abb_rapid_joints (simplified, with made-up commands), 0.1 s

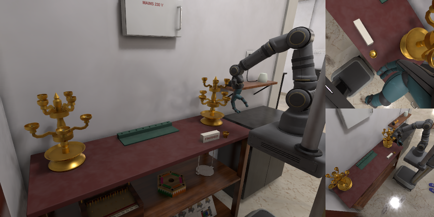R joints 0 6 9 122 -2 64 6, 313 55 189, -74 -8 -66, 66 4 -75, 51, tips 13 7 105, 20 71 105, 5 71 105. Torso joints 560. Base. Camera -303 977 523, 80 -51 -32, -53 -85 1
MoveAbsJ [-0.5,6.3,9.1,121.7,-1.5,63.6,5.9], v10, fine, tool0;
g_MoveTo 51.3;
Set_thumb [12.7,7.4,104.7];
Set_index [20.1,71.3,105.3];
Set_middle [5.5,71.4,105.0];
Set_torso [560.4];
Set_base [0.0,0.0,0.0];

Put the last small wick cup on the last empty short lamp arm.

MoveAbsJ [-8.3,9.1,10.7,125.9,-13.8,60.0,38.8], v400, fine, tool0;
g_MoveTo 51.2;
Set_thumb [12.8,7.2,104.7];
Set_index [20.1,71.2,105.2];
Set_middle [5.4,70.7,105.1];
Set_base [0.0,-0.1,0.0];
